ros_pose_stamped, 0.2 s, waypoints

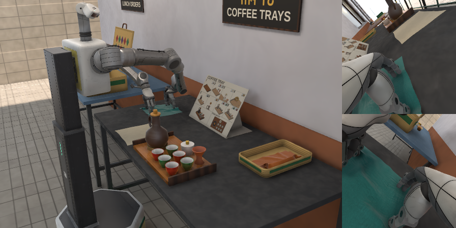R 653 115 17, 1 -3 -100, 12 99 -3, 75, tips 11 5 134, 26 97 135, 7 97 135, -11 43 72. L 485 138 17, 0 -6 -100, 13 99 -6, 79, tips 11 -1 133, 26 -97 135, 7 -97 135, -11 -44 71. Base. Camera -568 -1825 828, 50 79 -36, 84 -55 -4
right_pose: {position: {x: 0.6528, y: 0.1146, z: 0.0173}, orientation: {x: 0.062, y: 0.998, z: -0.015, w: 0.004}}
right_gripper: {position: 0.0751}
right_thumb: {thumb_x: 0.0112, thumb_y: 0.0054, thumb_z: 0.1341}
right_index: {index_x: 0.0259, index_y: 0.0967, index_z: 0.1350}
right_middle: {middle_x: 0.0065, middle_y: 0.0967, middle_z: 0.1351}
right_ring: {ring_x: -0.0109, ring_y: 0.0435, ring_z: 0.0717}
left_pose: {position: {x: 0.4855, y: 0.1382, z: 0.0172}, orientation: {x: -0.064, y: -0.998, z: 0.028, w: 0.000}}
left_gripper: {position: 0.0792}
left_thumb: {thumb_x: 0.0106, thumb_y: -0.0013, thumb_z: 0.1333}
left_index: {index_x: 0.0259, index_y: -0.0965, index_z: 0.1353}
left_middle: {middle_x: 0.0067, middle_y: -0.0968, middle_z: 0.1353}
left_ring: {ring_x: -0.0107, ring_y: -0.0436, ring_z: 0.0713}
base: {forward: 0.0000, left: 0.0000, turn_left: 0.000}

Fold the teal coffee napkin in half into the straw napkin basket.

right_pose: {position: {x: 0.6538, y: 0.1243, z: 0.0160}, orientation: {x: 0.061, y: 0.998, z: -0.017, w: 0.003}}
right_gripper: {position: 0.0782}
right_thumb: {thumb_x: 0.0107, thumb_y: 0.0056, thumb_z: 0.1340}
right_index: {index_x: 0.0259, index_y: 0.0971, index_z: 0.1351}
right_middle: {middle_x: 0.0067, middle_y: 0.1036, middle_z: 0.1358}
right_ring: {ring_x: -0.0108, ring_y: 0.0435, ring_z: 0.0718}
left_pose: {position: {x: 0.4856, y: 0.1383, z: 0.0156}, orientation: {x: -0.064, y: -0.997, z: 0.031, w: 0.001}}
left_gripper: {position: 0.0749}
left_thumb: {thumb_x: 0.0116, thumb_y: -0.0063, thumb_z: 0.1333}
left_index: {index_x: 0.0259, index_y: -0.0966, index_z: 0.1354}
left_middle: {middle_x: 0.0068, middle_y: -0.0970, middle_z: 0.1353}
left_ring: {ring_x: -0.0106, ring_y: -0.0436, ring_z: 0.0714}
base: {forward: 0.0000, left: -0.0001, turn_left: 0.000}
